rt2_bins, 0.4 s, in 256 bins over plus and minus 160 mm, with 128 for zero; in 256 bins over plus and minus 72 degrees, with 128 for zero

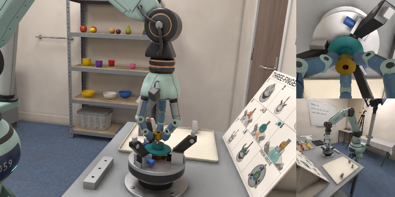R 508 -37 137, 0 0 -100, -87 50 -1, 23, tips 0 -20 146, 17 10 146, -17 10 146. Base. Camera 595 -646 372, -18 95 -24, 98 20 4

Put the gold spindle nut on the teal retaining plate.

0 128 128 122 128 128 128 240 128 128 128 128 127 128 128 128 128 128 128 128
